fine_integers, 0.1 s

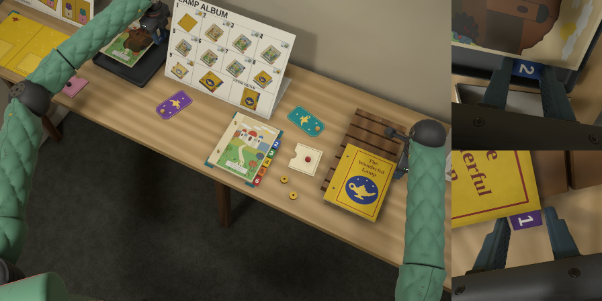R 934 -525 41, 0 0 -100, 100 1 0, 39. L 1018 410 67, 0 -1 -100, 100 -5 0, 31. Base. Camera 229 -347 1193, 39 25 -89, 49 -87 -3
93402,-52490,4061,-22053,-22375,9,3899,101786,40974,6657,22693,21643,-36,3100,0,0,0

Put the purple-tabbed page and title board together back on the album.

93437,-52495,4053,-22061,-22376,3,0,101778,40973,6696,22704,21653,-39,0,-3,2,4
